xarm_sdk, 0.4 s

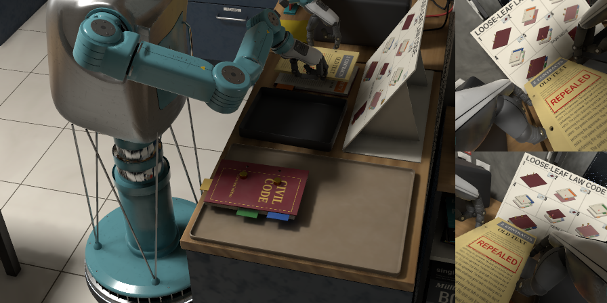R 469 183 62, 2 32 -95, 100 -6 0, 36, tips 13 12 124, 15 82 126, 6 44 74. L 474 344 60, -1 -12 -99, -100 4 0, 35, tips 15 -12 125, 15 -81 125, 6 -44 75. Base. Camera 806 -1446 1143, -27 73 -63, 95 30 -5
right.set_servo_cartesian([469.2, 182.9, 61.6, 179.9, -18.8, 86.8])
right.set_gripper_position(317)
right.move_thumb(13.5, 11.9, 124.1)
right.move_index(15.3, 82.0, 125.6)
right.move_middle(6.2, 43.5, 74.3)
left.set_servo_cartesian([473.6, 343.6, 59.8, 179.8, -7.1, -92.3])
left.set_gripper_position(309)
left.move_thumb(14.6, -12.3, 124.5)
left.move_index(15.2, -80.6, 125.2)
left.move_middle(6.3, -43.7, 74.5)
base.move(0.0, 0.0, 0.0)

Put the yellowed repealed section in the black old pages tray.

right.set_servo_cartesian([465.7, 149.6, 63.2, 179.9, -19.2, 87.0])
right.set_gripper_position(319)
right.move_thumb(20.2, 12.0, 124.2)
right.move_index(16.5, 81.9, 124.6)
right.move_middle(6.3, 43.6, 73.8)
left.set_servo_cartesian([471.8, 303.7, 60.7, 179.9, -7.5, -92.5])
left.set_gripper_position(301)
left.move_thumb(19.5, -12.7, 124.8)
left.move_index(16.3, -80.1, 125.3)
left.move_middle(6.3, -43.7, 74.1)
base.move(-0.1, 0.1, 0.0)
